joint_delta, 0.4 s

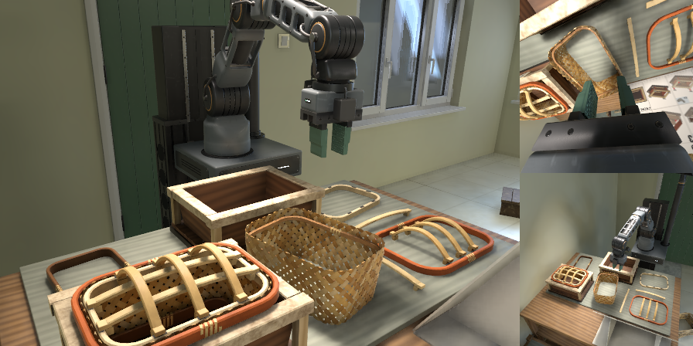R joints 10 36 71 0 73 -1, 597 -91 256, 0 -1 -100, 15 99 -1, 34. Torso joints 508. Base. Camera 1131 -598 455, -79 53 -32, 56 83 0

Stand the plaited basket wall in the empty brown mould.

R494548547500405346500 B500500500
